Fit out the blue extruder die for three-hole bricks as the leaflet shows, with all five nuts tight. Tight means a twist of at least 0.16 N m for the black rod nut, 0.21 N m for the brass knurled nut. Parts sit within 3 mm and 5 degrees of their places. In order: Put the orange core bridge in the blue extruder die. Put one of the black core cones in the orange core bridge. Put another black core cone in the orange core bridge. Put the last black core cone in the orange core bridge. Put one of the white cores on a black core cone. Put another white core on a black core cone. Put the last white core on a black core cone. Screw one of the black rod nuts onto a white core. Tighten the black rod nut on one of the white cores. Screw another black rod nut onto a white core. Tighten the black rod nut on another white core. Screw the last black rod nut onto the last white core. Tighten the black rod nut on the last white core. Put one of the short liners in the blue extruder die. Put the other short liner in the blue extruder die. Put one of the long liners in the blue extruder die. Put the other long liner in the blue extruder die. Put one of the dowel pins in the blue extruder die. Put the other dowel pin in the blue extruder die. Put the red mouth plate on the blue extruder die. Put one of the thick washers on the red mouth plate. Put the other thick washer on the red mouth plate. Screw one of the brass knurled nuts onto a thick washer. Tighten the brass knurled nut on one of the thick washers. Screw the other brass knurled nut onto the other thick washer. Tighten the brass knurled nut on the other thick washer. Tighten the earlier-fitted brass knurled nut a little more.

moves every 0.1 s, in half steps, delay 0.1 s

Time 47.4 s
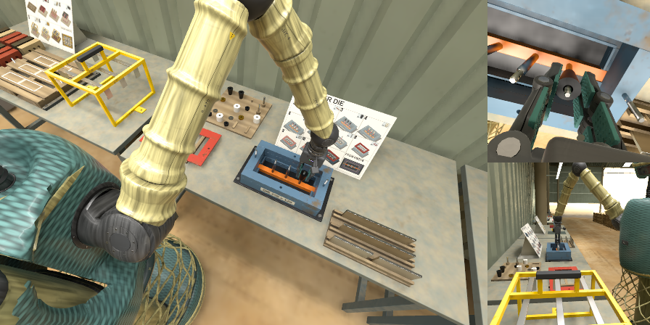C555 R573690370500600499590500456027e507533362

R498534500
R498520500
R500508500
hold
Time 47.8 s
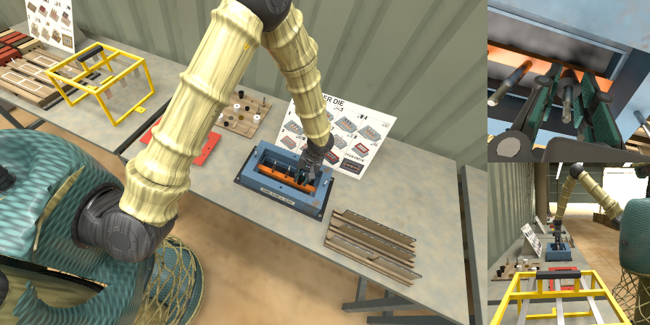C555 R573696370500600500590500456027e511535363

hold
R500502502500500500516
hold
hold
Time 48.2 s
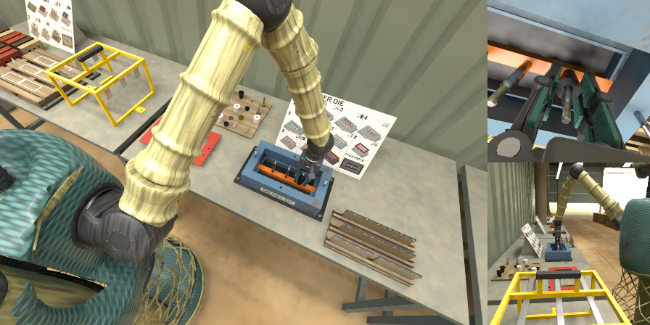C555 R573696370500600500590500456039e511536363

hold
R498488498
R498472498
R498448500e459474500
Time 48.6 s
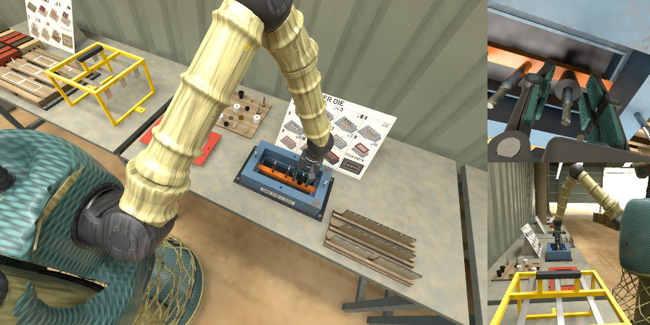C555 R574695370500600500590500456044e509534362

R498422500
R494404507
R489398514
R478420534
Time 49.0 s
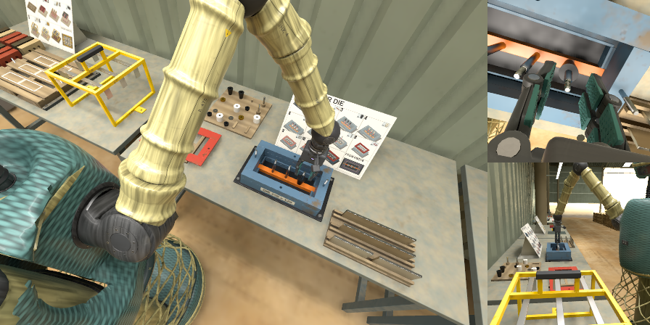C555 R573678371501600500590500456044e495525360

R464452562e430490530
R451484586500500502503e435506546
R445502595
R443508596500500500500
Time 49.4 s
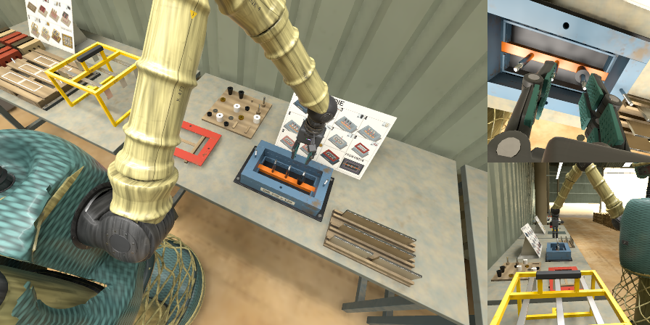C555 R565669385500600500590500456046e481525368

R443508596
R443510596
R442510598e447526546
R443512594
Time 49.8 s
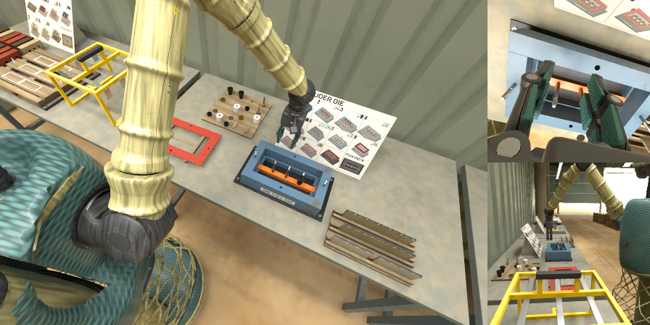C555 R553671405501600500590499456047e469530378

R443514596
R445518595
R449524596e460538543
R453526596502500500503e464544545
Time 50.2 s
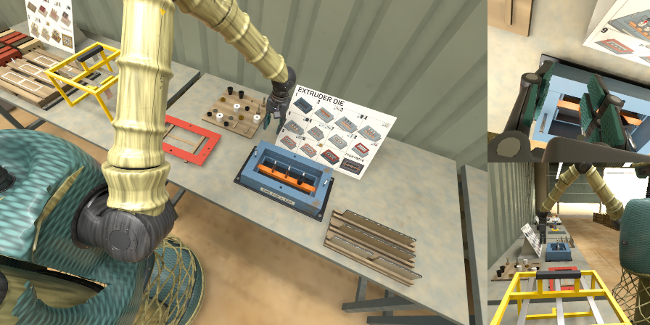C555 R541675426501600500590499456047e459538388

R457522599
R460516602
R464514603
R464514605e475550540
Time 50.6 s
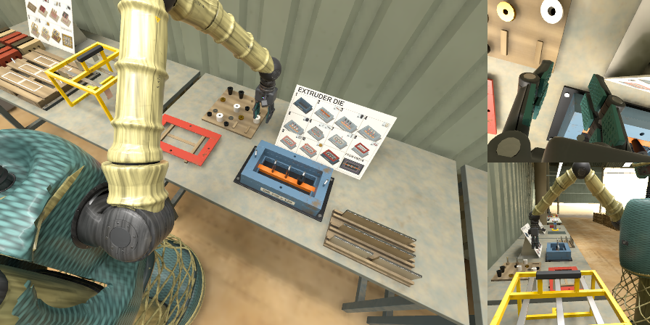C555 R532679448500600500590499456050e453547396

R464514605
R461512606
R464512605e502544529
R464512605e513542527
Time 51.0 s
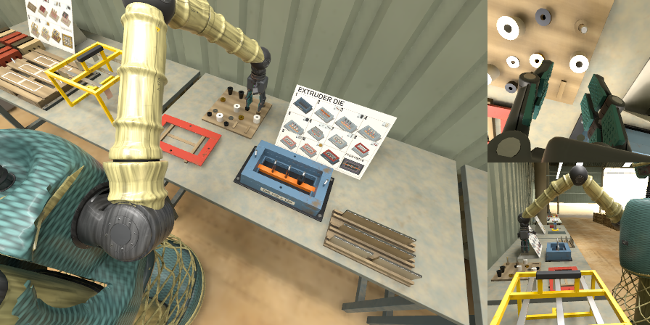C555 R524682471500600500590500456050e450558404

R466512603e510548529
R465512605502500500503
R464514605
R465512597
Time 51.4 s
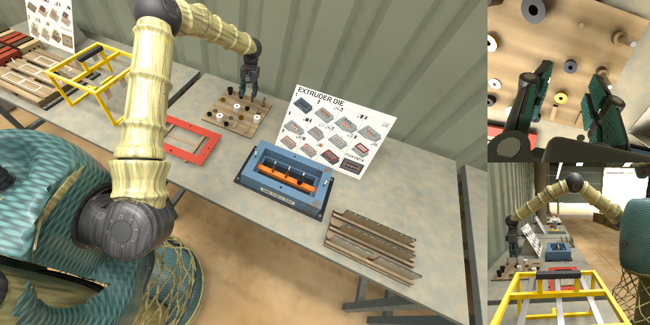C555 R516685493500600499590500456052e451571411

R472510582
R479506563
R487504544
R493502525
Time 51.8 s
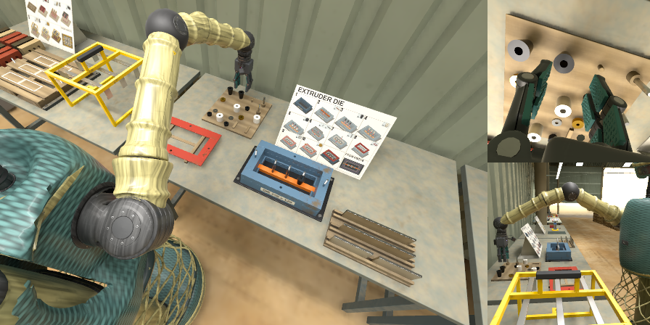C555 R510687510500600500590500456053e453582416

hold
hold
hold
hold
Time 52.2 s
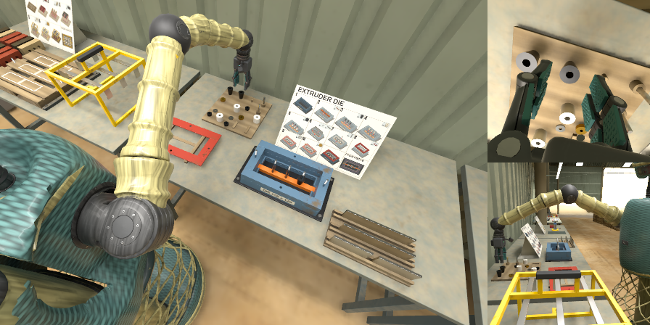C555 R510687512500600500590500456053e453582416

R500510498
R501520496
R501536496e494522507
R499546496e496526509
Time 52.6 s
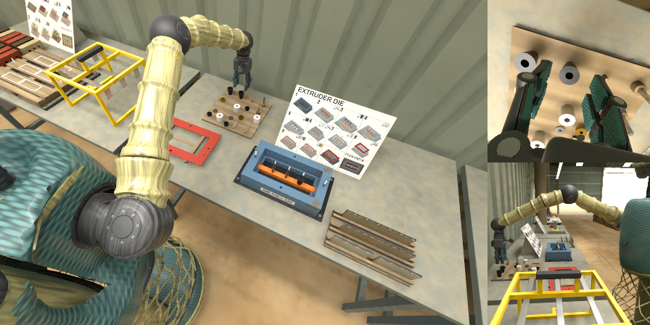C555 R510690511500600500590500456053e453584417

R498546498498500498500
R500532500
R498520500500500500500
R498510498
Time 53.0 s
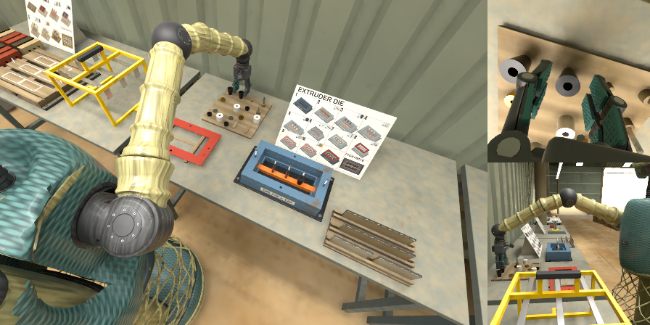C555 R510699511501600500590499456053e453589418

R500504498
R500500500
hold
R500498500500500500460
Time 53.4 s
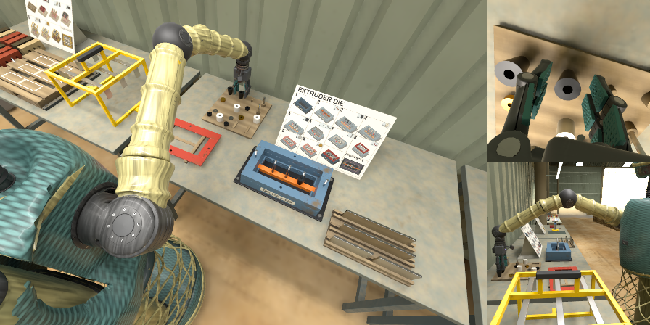C555 R510700511500600500590500456053e454589418

R500500500500500500460
R500500500500500500460
R498500500500500500472
hold
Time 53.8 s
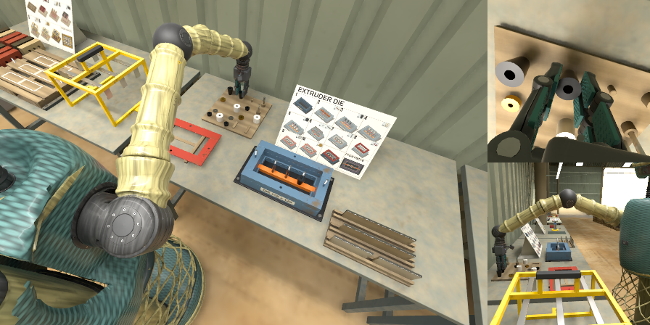C555 R510700511500600500590500456027e454589418

hold
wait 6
R498490500
R498478500
R500464500
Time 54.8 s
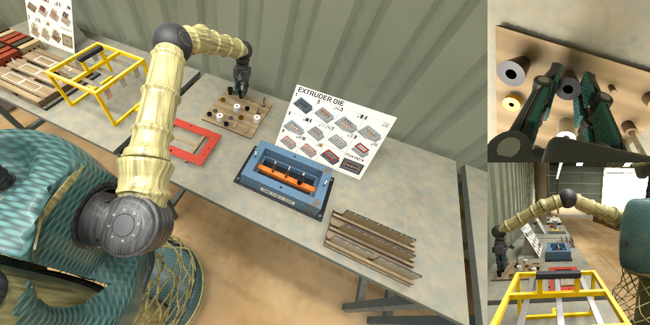C555 R509698511500600500590500456027e453588418

R500456498
R500436498
R502418492
R510408471e483436474
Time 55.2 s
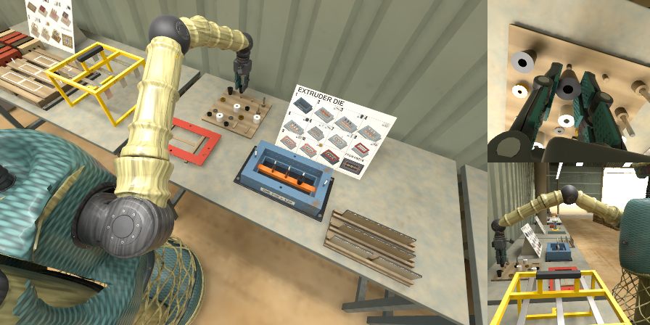C555 R510685510500600500590500456027e452580415

R520416445
R529442420
R535470403
R538486398
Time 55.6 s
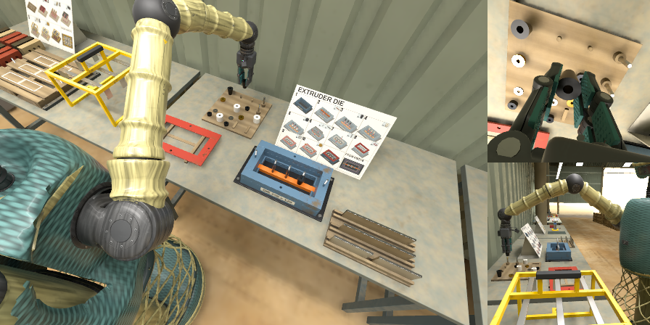C555 R515673495500600501590500456027e450563407

R541488394e498442463
R539490394
R538490396
R538490396
